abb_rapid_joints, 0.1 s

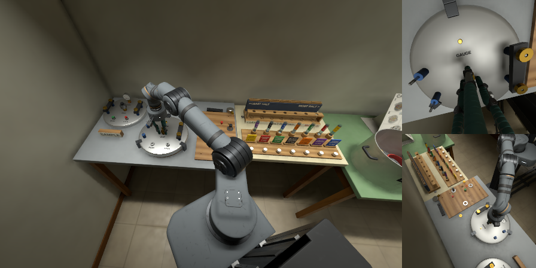R joints 31 -46 71 46 -20 73 -2, 684 47 71, 0 0 -100, -6 -100 0, 33. Torso joints 824. Base. Head -28 51. Camera 7 133 833, 55 -30 -78, -47 -88 0
MoveAbsJ [31.5,-46.2,71.0,46.4,-20.4,73.5,-2.4], vmax, fine, tool0;
g_MoveTo 33.2;
Set_torso [824.5];
Set_base [0.0,0.0,0.0];
Set_head [-28.0,51.1];

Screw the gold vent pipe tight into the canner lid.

MoveAbsJ [30.8,-45.3,70.6,47.4,-20.1,72.8,-17.9], vmax, fine, tool0;
g_MoveTo 15.2;
